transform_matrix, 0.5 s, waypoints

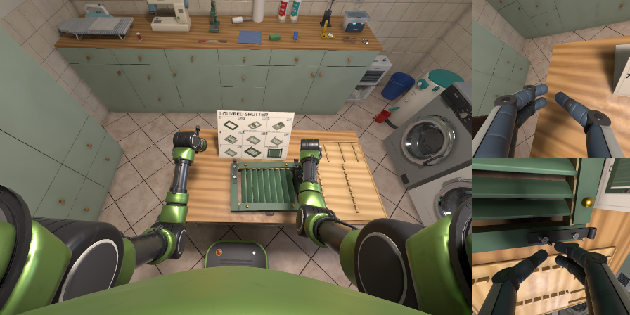R 523 -356 98, 23 -16 -96, 97 12 22, 10, tips 0 -14 146, 12 13 147, -12 13 146. L 608 239 229, 48 46 -75, 12 -88 -46, 11, tips 0 14 146, 12 -13 147, -12 -13 147. Base. Camera 101 1 998, 49 1 -87, 2 -100 0
right matrix: -0.085 0.969 0.234 0.523 0.980 0.124 -0.155 -0.356 -0.179 0.216 -0.960 0.098; gripper: 0.010; thumb: 0.000 -0.014 0.146; index: 0.012 0.013 0.147; middle: -0.012 0.013 0.146
left matrix: 0.866 0.121 0.485 0.608 -0.133 -0.879 0.458 0.239 0.481 -0.461 -0.746 0.229; gripper: 0.011; thumb: 0.000 0.014 0.146; index: 0.012 -0.013 0.147; middle: -0.012 -0.013 0.147
base: 0.000 0.000 0.000

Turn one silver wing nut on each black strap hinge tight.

right matrix: -0.193 0.953 0.234 0.520 0.962 0.230 -0.144 -0.357 -0.191 0.197 -0.962 0.093
left matrix: 0.940 0.173 0.296 0.564 0.073 -0.945 0.319 0.099 0.335 -0.278 -0.900 0.151; thumb: 0.000 0.015 0.146
